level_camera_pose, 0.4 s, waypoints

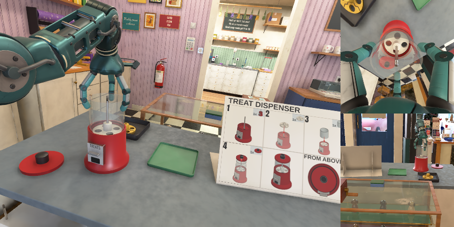R -176 192 552, 0 100 0, 10 0 -99, 103, tips 0 -62 153, 51 29 153, -52 30 153. Base. Camera 410, 4 35 94, 99 -12 0
R456548388500600500510500401103t500500500i500500500m500500500 B500500500

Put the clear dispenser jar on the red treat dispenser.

R456551388500600500510500401088t500514500i478487498m522487498
